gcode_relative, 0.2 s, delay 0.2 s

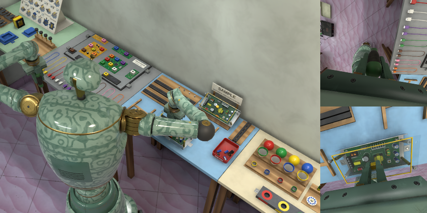R 333 -388 90, 1 -1 -100, -48 -88 1, 13. L 338 357 257, 0 -1 -100, 78 -62 1, 29. Base. Camera -897 -521 1602, 66 11 -75, 20 -98 2

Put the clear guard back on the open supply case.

T1 G91 G1 X0.3 Y0.4 Z-0.1 A0.0 B0.0 C0.0 S8.8
T2 G91 G1 X0.0 Y0.0 Z0.0 A0.0 B0.0 C0.0 S19.1
